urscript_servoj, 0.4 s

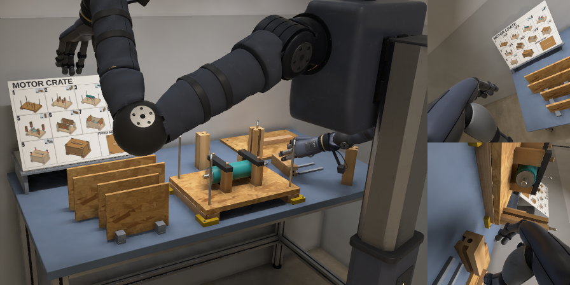R joints -17 50 -19 88 11 9 -39, 460 -401 77, 78 -34 -53, 40 92 -1, 62, tips 15 8 125, 24 85 125, 6 85 125, -10 40 66, -22 39 60. L joints 12 66 27 119 71 -100 17, 428 445 494, 0 0 -100, -100 0 0, 96, tips 15 12 123, 21 -106 124, 4 -106 125, -13 -107 122, -28 -104 102. Torso joints 848. Base. Camera -521 985 737, 67 -66 -35, -69 -72 4
servoj([-0.3019, 0.8652, -0.3279, 1.5298, 0.1893, 0.1582, -0.6755]) # right
rq_move(91) # right
set_thumb([0.015, 0.008, 0.125]) # right
set_index([0.024, 0.085, 0.125]) # right
set_middle([0.006, 0.085, 0.125]) # right
set_ring([-0.010, 0.040, 0.066]) # right
set_little([-0.022, 0.039, 0.060]) # right
servoj([0.2169, 1.1567, 0.4677, 2.0750, 1.2420, -1.7524, 0.2926]) # left
rq_move(0) # left
set_thumb([0.015, 0.012, 0.123]) # left
set_index([0.021, -0.106, 0.124]) # left
set_middle([0.004, -0.106, 0.125]) # left
set_ring([-0.013, -0.107, 0.122]) # left
set_little([-0.028, -0.104, 0.102]) # left
set_torso([0.848])
set_base([0.000, 0.000, 0.0000])

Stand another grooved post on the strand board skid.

servoj([-0.2799, 0.8468, -0.3482, 1.4915, 0.1750, 0.1745, -0.6707]) # right
rq_move(92) # right
set_middle([0.006, 0.086, 0.125]) # right
set_little([-0.021, 0.039, 0.059]) # right
servoj([0.2156, 1.1554, 0.4662, 2.0745, 1.2397, -1.7504, 0.2919]) # left
set_torso([0.849])
set_base([0.000, 0.000, -0.0001])
